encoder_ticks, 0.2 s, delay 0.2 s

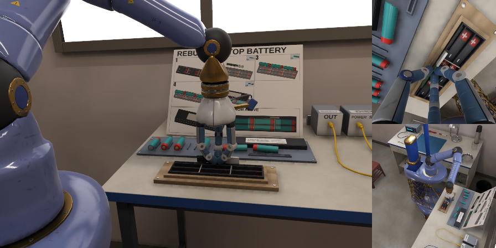R joints -17 54 -69 117 64 58 92, 404 -232 33, 3 -1 -100, -100 -5 -3, 2, tips 0 -11 147, 7 5 146, -6 5 147. Torso joints 477. Base. Camera -195 -334 315, 91 27 -31, 26 -96 -5
1853,2660,1264,3374,2777,2707,3093,2,0,-11,147,7,5,146,-6,5,147,477,0,0,2048

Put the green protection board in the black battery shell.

1847,2654,1260,3380,2767,2703,3077,0,0,0,142,-2,-1,140,2,-2,140,477,0,0,2048
